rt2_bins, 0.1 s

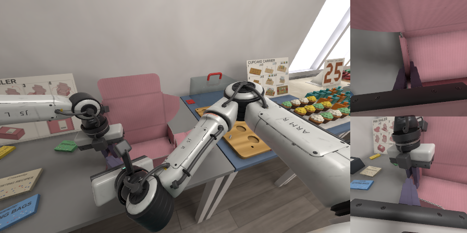R 424 112 97, 76 47 -45, 38 -88 -29, 0. L 479 123 20, 1 -1 -100, 0 -100 1, 9. Base. Camera 149 -27 441, 77 -24 -59, -29 -96 0

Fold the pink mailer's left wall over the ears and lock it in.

0 128 128 128 128 128 128 255 128 128 128 128 128 128 238 128 128 128
